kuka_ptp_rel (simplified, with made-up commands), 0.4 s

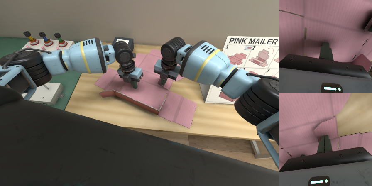R joints 97 4 -84 62 73 -85 70, 562 -2 30, 0 1 -100, -21 -98 -1, 0. L joints 90 36 -82 92 79 -75 43, 508 138 15, -3 -22 -97, -19 -96 22, 0. Torso joints 431. Base. Head 16 58. Camera 164 18 527, 51 14 -85, 27 -96 0

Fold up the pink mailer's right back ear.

R: PTP_REL {A1 -0.08, A2 -0.60, A3 0.03, A4 -1.36, A5 -0.07, A6 0.27, A7 -0.73}
R: GRIP(5.0)
L: GRIP(0.3)
